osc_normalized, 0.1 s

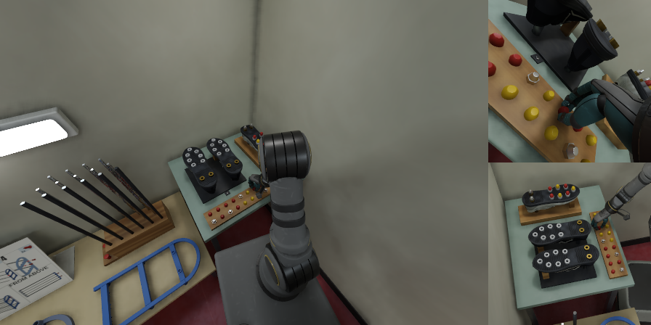R 413 -53 809, 0 0 -100, 95 31 0, 11, tips 13 27 104, 20 51 105, 6 50 106. Base. Camera 14 134 1490, 63 -21 -75, -32 -95 0

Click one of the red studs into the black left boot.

[0.000, 0.000, 0.050, 0.000, 0.000, 0.000, 1.00, 0.000, 0.000, 0.000, 0.000, 0.000, 0.000, 0.000, 0.000, 0.000, 0.000, 0.000, 0.000]
